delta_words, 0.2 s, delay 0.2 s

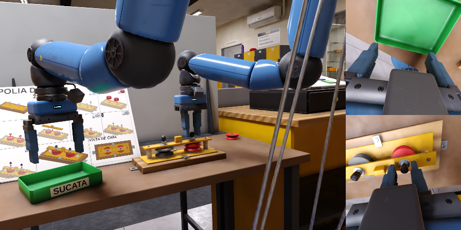R 53 155 814, 0 100 0, 92 0 40, 29. L -278 143 584, 0 100 0, 68 0 73, 94. Base. Camera 245, -1 12 99, 100 5 0

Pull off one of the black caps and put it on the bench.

R right 0 tipaway 0 close 29 L right 0 B500500500
